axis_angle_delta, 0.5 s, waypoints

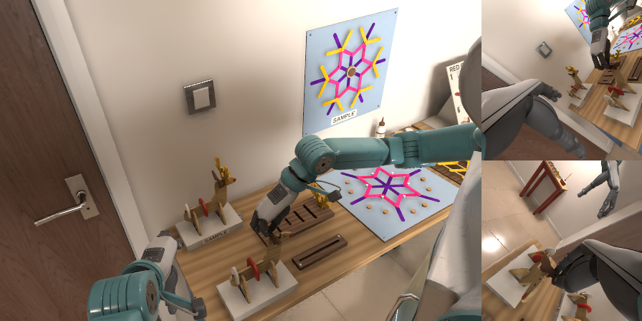R 459 -61 192, 20 -6 -98, 38 92 3, 2, tips 16 37 124, 22 54 126, 4 54 126. L 496 197 287, 17 -19 -97, -63 74 -26, 96, tips 15 12 123, 21 -106 124, 4 -106 125. Base. Camera 131 407 833, 52 -61 -60, -80 -60 -7

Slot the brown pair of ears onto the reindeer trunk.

right position: 0.0 0.0 -0.9; gripper: 0.0; thumb: 0.1 0.8 -0.3; index: -0.1 -0.5 -0.2; middle: 0.0 -0.3 -0.2
left position: 0.0 0.0 0.0
base: 0.0 0.0 0.0
